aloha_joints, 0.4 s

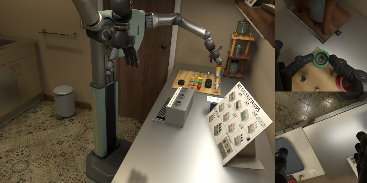R joints -10 140 6 94 -76 48 18, 449 -498 1320, 0 0 -100, 0 100 0, 126, tips 0 -75 145, 23 74 147, 0 74 147, -23 74 147. L joints 98 82 -126 66 -37 -14 -137, 495 831 1000, 34 51 -79, 83 -55 0, 25, tips 0 22 144, 23 -78 145, 0 -20 145, -23 -80 145. Torso joints 857. Base. Camera 966 -1146 1626, -50 74 -44, 82 57 3
[1.713, 1.423, -2.201, 1.152, -0.645, -0.250, -2.398, 0.20, 0.000, 0.022, 0.144, 0.023, -0.078, 0.145, 0.000, -0.020, 0.145, -0.023, -0.080, 0.145, -0.175, 2.436, 0.101, 1.644, -1.324, 0.833, 0.311, 1.00, 0.000, -0.075, 0.145, 0.023, 0.074, 0.147, 0.000, 0.074, 0.147, -0.023, 0.074, 0.147, 0.857, 0.000, 0.000, 0.000]

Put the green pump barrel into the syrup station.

[1.787, 1.464, -2.154, 1.184, -0.735, -0.283, -2.452, 0.08, 0.000, 0.011, 0.141, 0.023, -0.078, 0.145, 0.000, -0.003, 0.139, -0.023, -0.081, 0.144, -0.174, 2.435, 0.100, 1.645, -1.324, 0.833, 0.311, 1.00, 0.000, -0.075, 0.145, 0.023, 0.074, 0.147, 0.000, 0.074, 0.147, -0.023, 0.074, 0.147, 0.857, 0.000, 0.000, 0.000]
